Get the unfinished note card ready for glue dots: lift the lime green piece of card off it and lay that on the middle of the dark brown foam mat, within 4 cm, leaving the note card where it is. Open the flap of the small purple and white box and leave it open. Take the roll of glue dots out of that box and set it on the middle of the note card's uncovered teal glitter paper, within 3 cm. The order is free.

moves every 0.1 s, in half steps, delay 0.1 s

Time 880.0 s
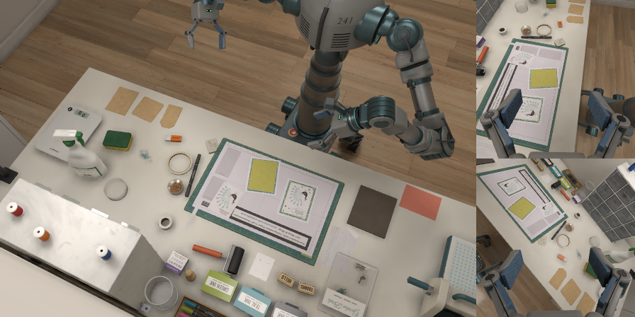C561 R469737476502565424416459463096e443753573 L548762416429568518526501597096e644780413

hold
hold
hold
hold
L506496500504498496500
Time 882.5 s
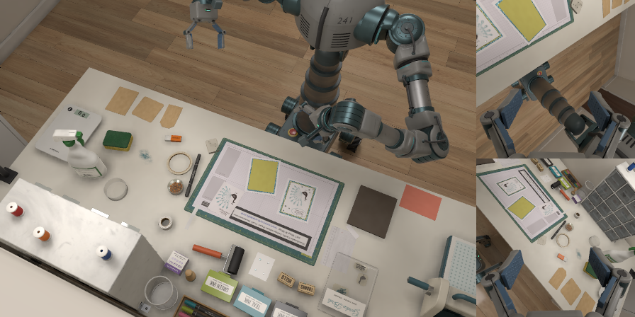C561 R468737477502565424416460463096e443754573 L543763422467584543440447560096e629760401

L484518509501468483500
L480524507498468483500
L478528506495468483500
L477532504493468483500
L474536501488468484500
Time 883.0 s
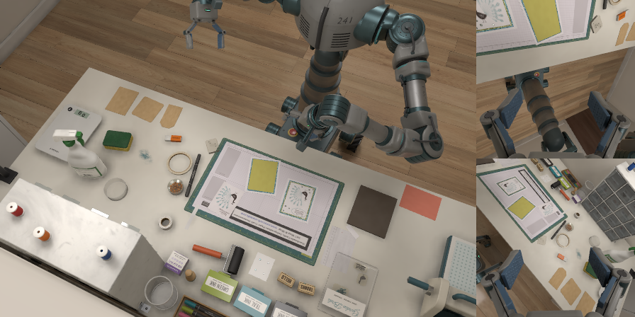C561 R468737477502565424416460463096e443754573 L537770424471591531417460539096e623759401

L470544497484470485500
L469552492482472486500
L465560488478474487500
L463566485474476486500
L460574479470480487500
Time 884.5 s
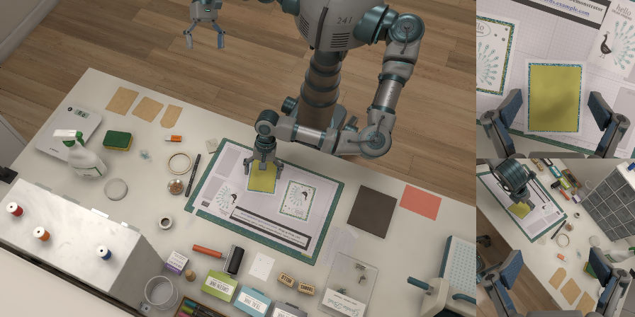C561 R468737477502565424416460463096e443754573 L511818408493593463402500517096e594767409

hold
hold
L503496500
L504494502
hold
hold
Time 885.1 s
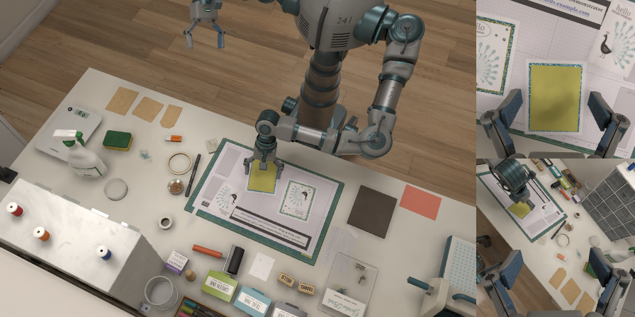C561 R468737477502565424416460463096e443754573 L512818408493593464402500517096e594767408

hold
L500514500
L499528499500502500500
L500530500
L501522501
hold
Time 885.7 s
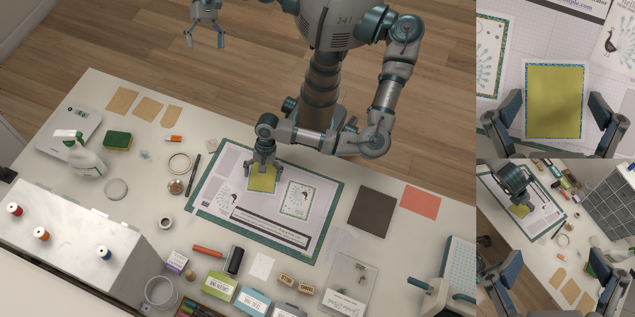C561 R468737477502565424416460463096e443754573 L511823408493593464402500518096e594770410

L503502500
hold
L503496500500500500485
hold
hold
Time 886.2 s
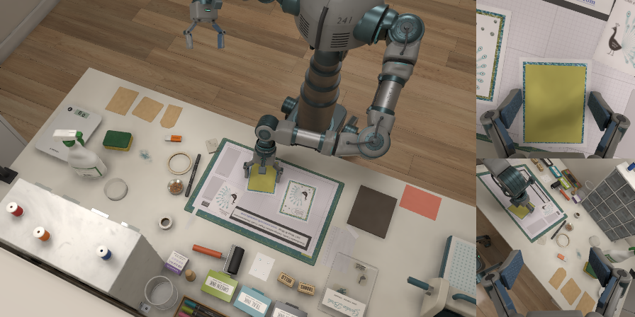C561 R468737477502565424416460463096e443754573 L511824408493593464402500518088e594770410

hold
hold
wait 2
L503500503499500501493
L502498506499500501490
L504496504500500500490
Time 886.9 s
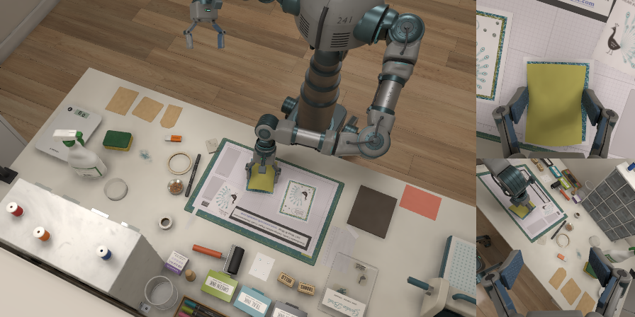C561 R468737477502565424416460463096e443754573 L511824408493593463402500518079e594770410

L503500503501500501490
L501500501501500501490
hold
hold
hold
L501500501
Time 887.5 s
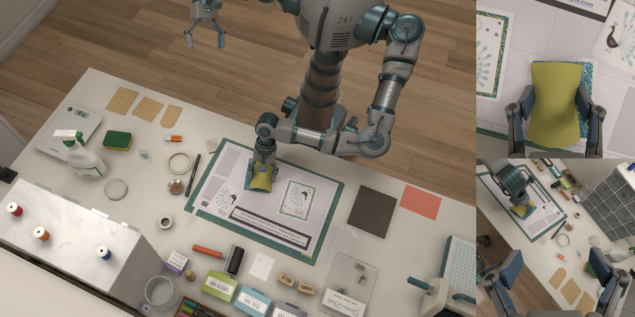C561 R468737477502565424416460463096e443754573 L511823408493593463402500518063e594769409

L501494501
L501476501
L504458502500500500497
L504450502500500500496
L503454500
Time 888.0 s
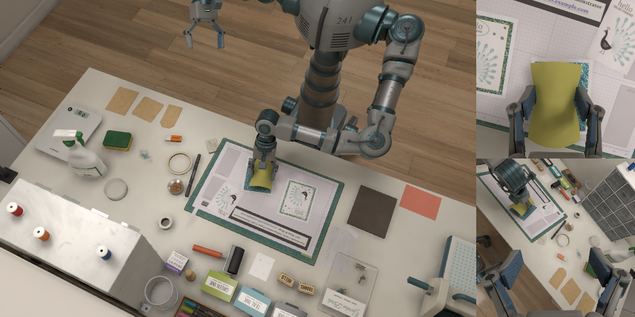C561 R468737477502565424416460463096e443754573 L512816409493593463402500518059e594767408

L501472501
L503488500
hold
hold
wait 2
L525492492
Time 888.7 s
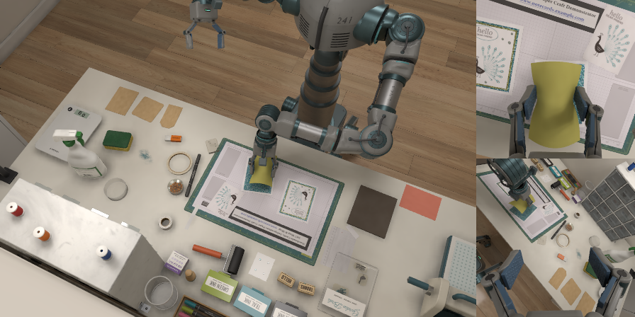C561 R468737477502565424416460463096e443754573 L512812409493593463402500518059e593765408

L551486482
L575482474500502500500
L591482465500504500500
L600484460500504500500
L603486457500506500500e607480485
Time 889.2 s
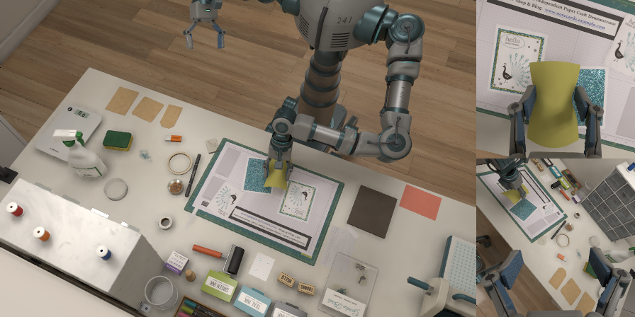C561 R468737477502565424416460463096e443754573 L529809402492593463402500520059e615763402

L602490458500508500500e608476493
L600494457500510500500
L602496455500510500500
L602496455500510500500
L600496457500510500500
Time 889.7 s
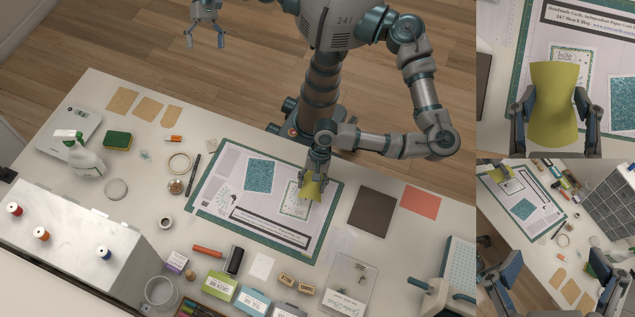C561 R468737477502565424416460463096e443754573 L556808390489593464404499528059e646757404

L602498455500510497500
L602498455499510499500
L602502458500510500500
L600518465500506500500
L597532473500504500500
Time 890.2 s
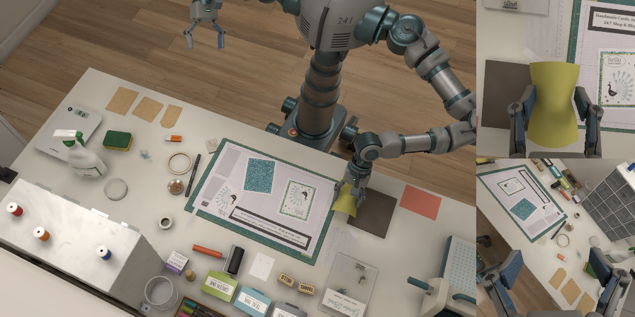C561 R468737477502565424416460463096e443754573 L583809378486593465407500537059e671749415

L583542483
L567544489
L543538497
L520530501
L505518503
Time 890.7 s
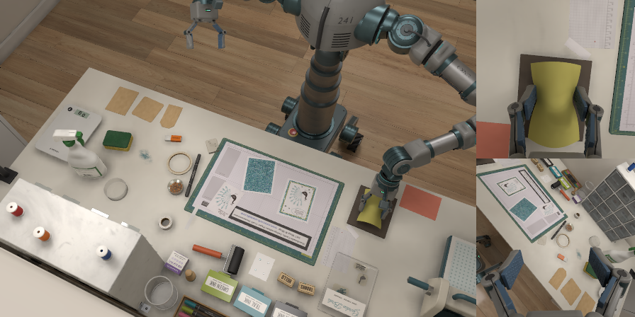C561 R469737477502565424416460463096e443754573 L600820374485593466408499539059e680747422

L501508501499500499514
L500502500
L499504499500500500525
L497506497
L497508497500500500537
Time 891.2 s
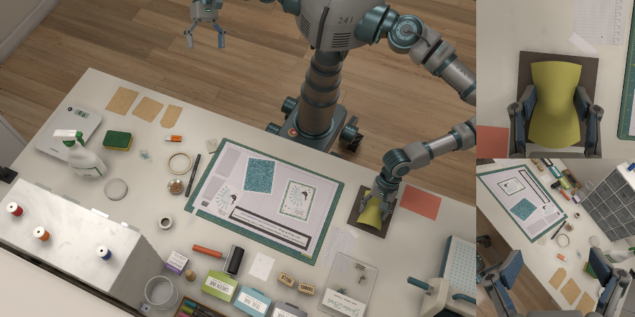C561 R468737477502565424416460463096e443754573 L601822374486593465408500539060e680748422

hold
L500500500
L501496501
hold
hold
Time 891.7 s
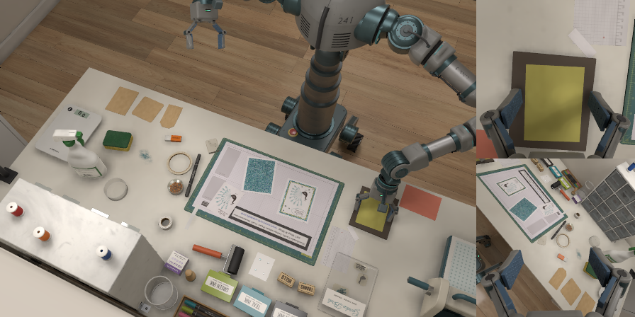C561 R468737477502565424416460463096e443754573 L600824373486593466408500539096e679749421

hold
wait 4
L497472503
L493446507
L474428515e495484491
L455422524e483488481
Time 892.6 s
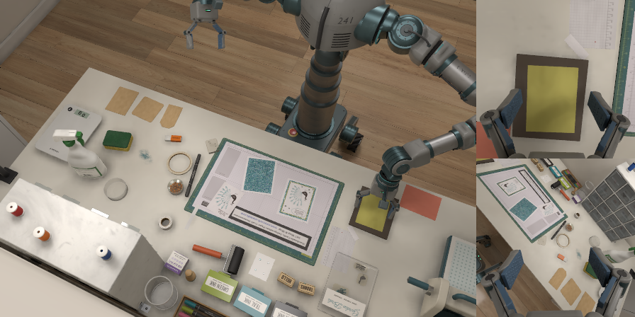C561 R469737477502565424416460463096e443754573 L598814375486593465408500539096e679746421

L444418528
L446422529501500501500
L456436523
L469456516
L485478510
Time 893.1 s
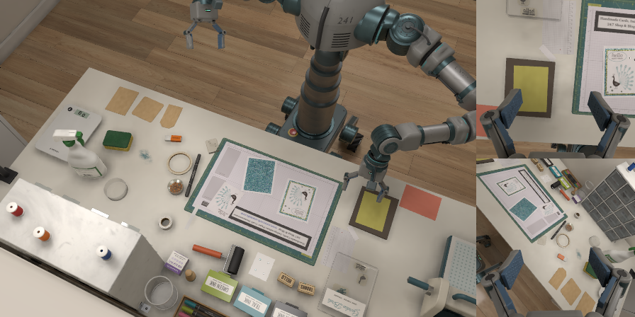C561 R468737477502565424416460463096e443754573 L585797381485593465408500539096e673745415

hold
hold
hold
B503498499
B512494495
B524489489
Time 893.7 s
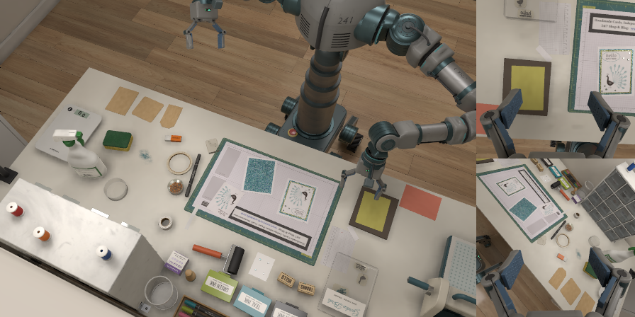C561 R467737477501565424416459464096e442754573 L583796380484593465408499539096e670745413

L492498499 B536483484
B546478481
B552475478
B555474476
B555475476
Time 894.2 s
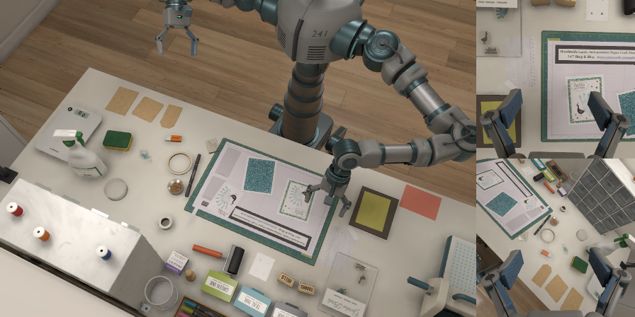C561 R440737470496565424413460470096e423755568 L548796366482593467411499546096e637745392

L504496502 B552477477
B545480480
B536484484
B525489489
B512495494
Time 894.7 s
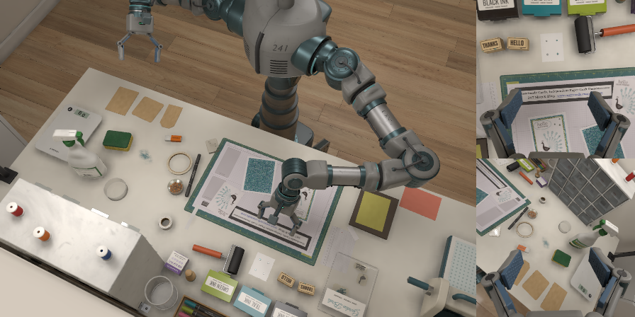C561 R415738466491565425411460476096e406754565 L516796354481593468414500552096e609745375

hold
hold
hold
hold
hold
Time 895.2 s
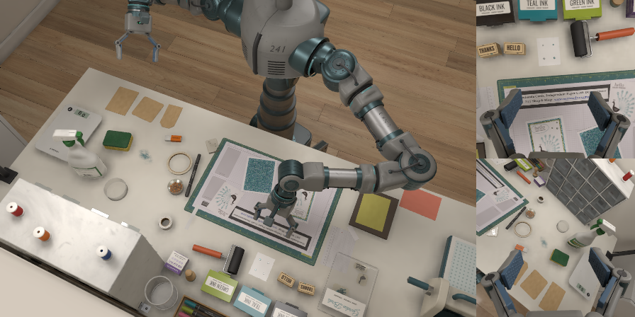C561 R416737466490565425412460476096e405754565 L517796354480593468415499552096e608745374

hold
hold
hold
hold
L480502499
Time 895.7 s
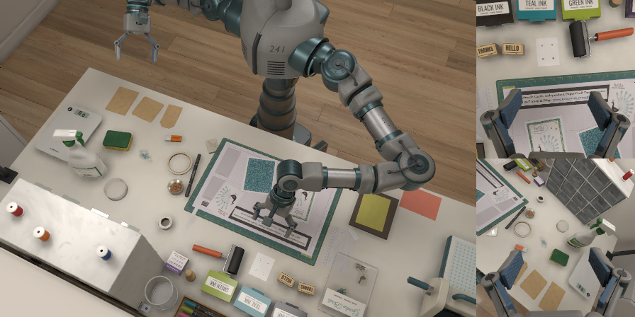C561 R416737466490565425412460476096e405754565 L516796354480593468415499552096e608745374

L458504497500500500495
L434506494499498501500
L415506492496498501470
L407506491493498504500
L404502491491496505460
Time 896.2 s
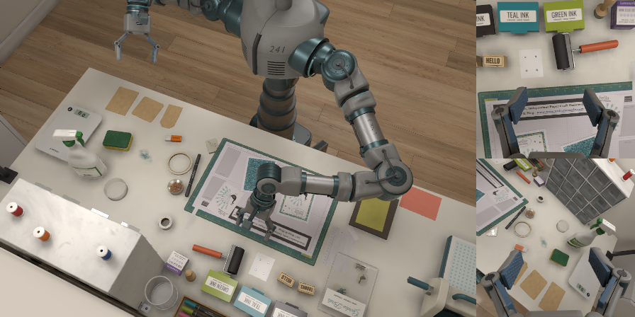C561 R416737466490565425412460476096e405754565 L497798352479592466414500551067e589751368

L404498491490496506474
L404496491487496506461
L404500491487496506500e407510497
L404508491488496508467e408510501
L409520490490496506500
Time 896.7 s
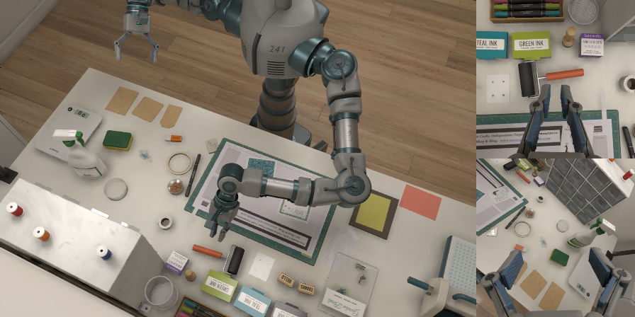C561 R416737466490565425412460477096e405754565 L471800349477587456412500548000e564755366

L413530492491496505500
L421538492
L432544493496500504500
L452540494
L473530497
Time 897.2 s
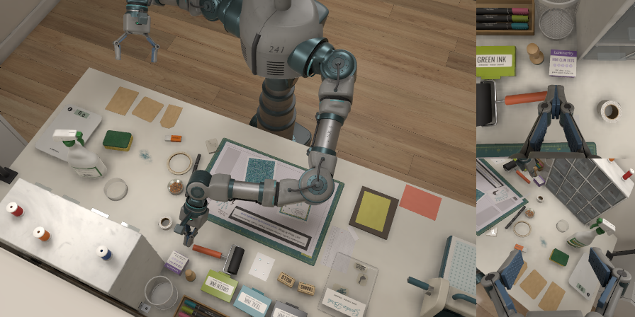C561 R415737466490565425411460477096e405754565 L450810348476584452411500546000e545761371

L490514498
hold
hold
hold
hold
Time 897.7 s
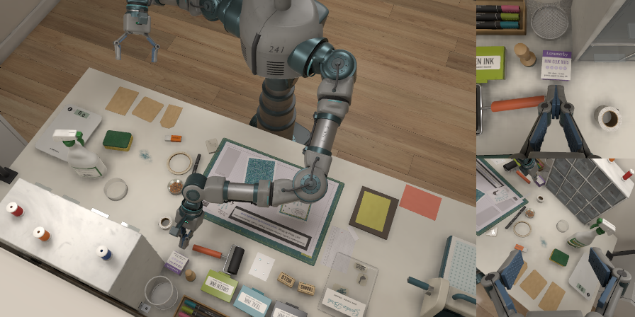C561 R416737466490565425412460476096e405754565 L449812347475584452411500546000e543762372

hold
L504498499
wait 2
L503496500
hold
L503498500
L501504499506500498500
L500512497510502496500
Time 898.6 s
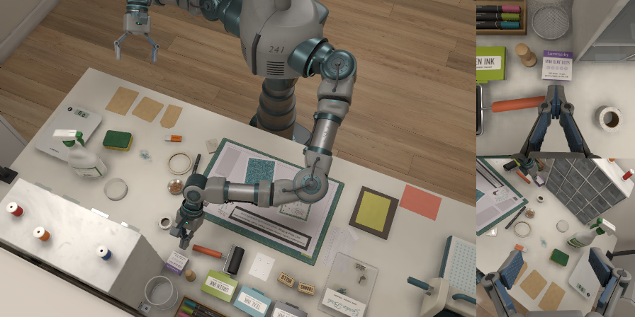C561 R416737466490565425412460476096e405754565 L449813347476585453411500546000e543762372

L500518497513504494500
L500522497515504492500
L497522497513504494500
L497522497510502494500
L502520496509502495500
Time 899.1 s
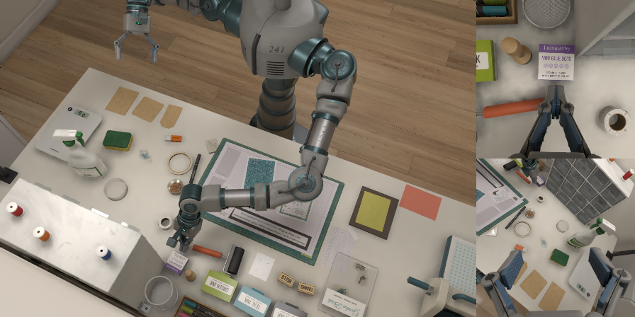C561 R416737466490565425412460476096e405754565 L448820346480591464413500549000e539763373

L500518497507500496500
L499512493504500499500
L496502490
L496492490497500503500
L499486496493500504500
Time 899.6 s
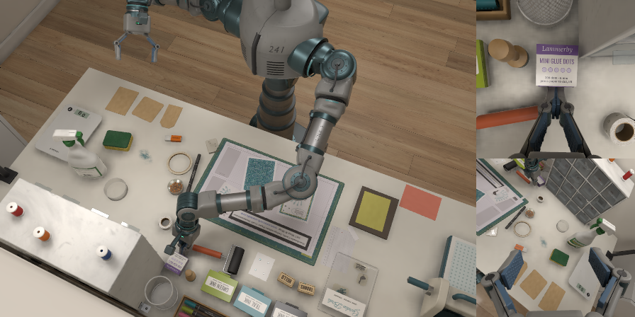C561 R416737466490565425412460476096e405754565 L447822344481593467413500549000e536763375

L503484497493500504500
L501482499493500504500
L502482496493500504500
L500484497496500504500
L502484496496500504500
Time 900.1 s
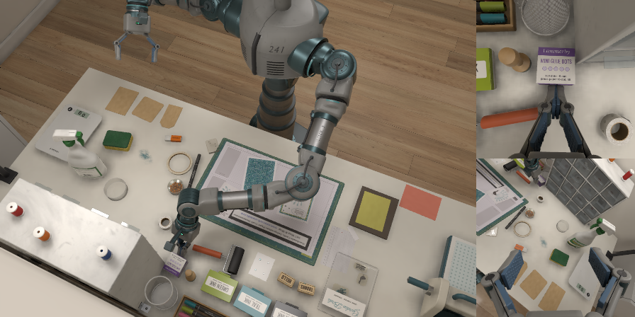C561 R416737466490565425412460476096e405754565 L446819343478590461413500549000e538762373

L500482497493500504500
L500482497493500504500
L500484497493500504500
L501488499
hold
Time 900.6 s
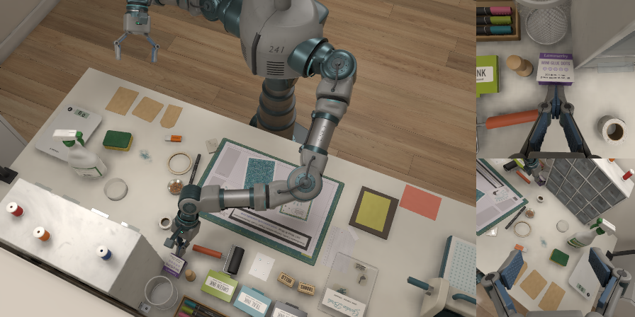C561 R416737466491565425412460476096e405754565 L446815342475587456413500549000e540762373

hold
hold
L505506503493500504500
L507512505488500508500
L505514503484500509500
L501512499484500509500
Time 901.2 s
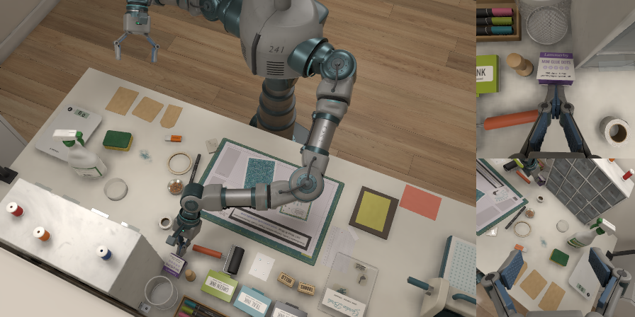C561 R416737466491565425412460476096e405754565 L446817342473583451413500549000e542764373

L498508491488500508500
L494500487490500506500
L495488488493500504500
L496478490496500504500
L497472487494500505500
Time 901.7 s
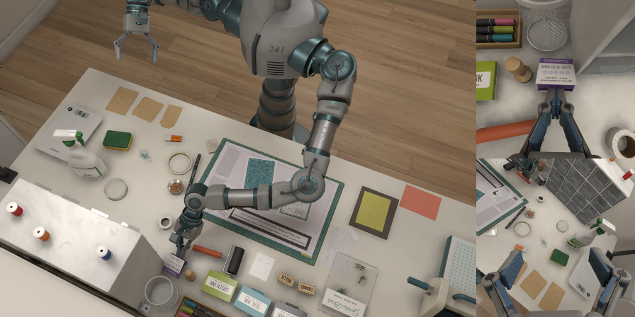C561 R415737466491565425412460476096e405754565 L445818340468576443413500549000e543765373

L494472484491502505500
L491472481493502504500
L491474478493504504500
L490476477496506504500
L490480474499508501500e490482498
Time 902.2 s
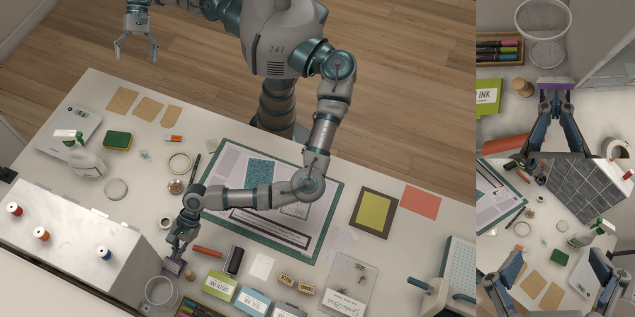C561 R415737466490565425412460476096e405754565 L442811335464571440414500551000e542763372

L487484474500510500500
L489488472500510500500
L489494472500510500500
L492496475499510501500
L501498499500512503500
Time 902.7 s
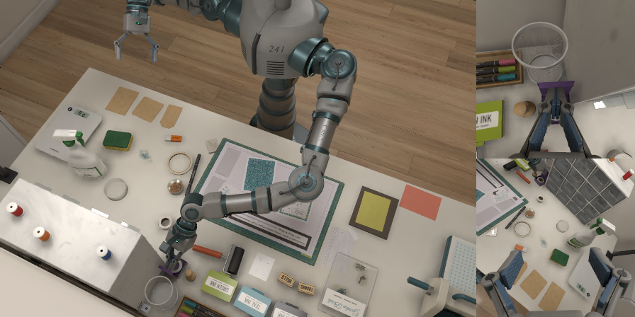C561 R416737466490565425412460476096e405754565 L438809327459571443419500559000e540760372

L514500519503514503500
L518500527505518503500
L520502525507520505510
L516504518508526506509
L513506512508530506513
